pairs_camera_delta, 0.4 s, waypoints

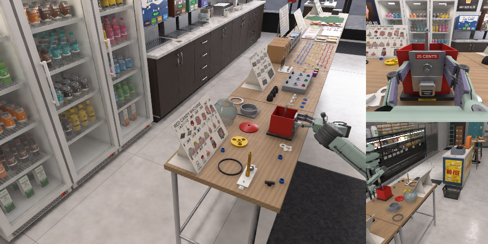R 700 -11 1645, -86 -25 44, 51 -47 72, 77. Base. Camera 998, -3 -85 -53

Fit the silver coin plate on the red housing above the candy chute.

position x=+0 y=+0 z=+0 rotation rx=-0.1 ry=-0.2 rz=-0.6 grip=+13 | base forward=+0 left=+0 turn_left=+0.0
